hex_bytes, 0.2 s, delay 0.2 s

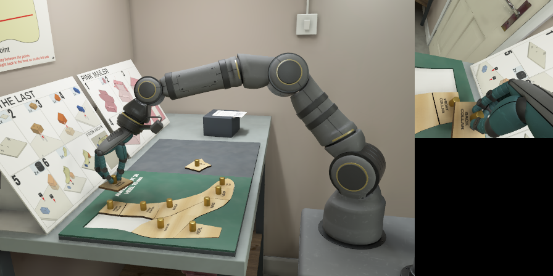R -228 351 815, 1 100 1, -92 1 -39, 6, tips 12 29 105, 21 48 106, 5 47 105. Base. Camera 1244, -1 31 95, 100 3 0

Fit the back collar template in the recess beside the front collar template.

9038F788D7FF7EC6D4FFF800800800800800800800800800800800800
